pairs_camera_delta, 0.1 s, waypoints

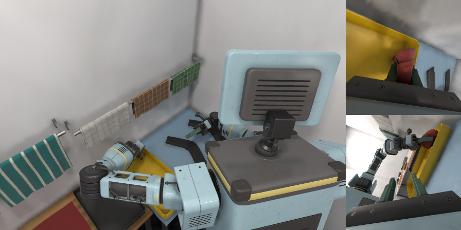R 96 115 1215, -77 43 -47, -36 31 88, 41. L -199 215 1253, 4 21 98, 61 -78 14, 23. Base. Camera 1099, 2 -72 -70

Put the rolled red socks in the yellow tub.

R: position x=-1 y=+0 z=+0 rotation rx=-0.3 ry=+0.2 rz=-0.8 | L: position x=-3 y=+10 z=+10 rotation rx=-0.2 ry=+0.1 rz=+0.2 grip=-1 | base forward=+0 left=+0 turn_left=+0.0
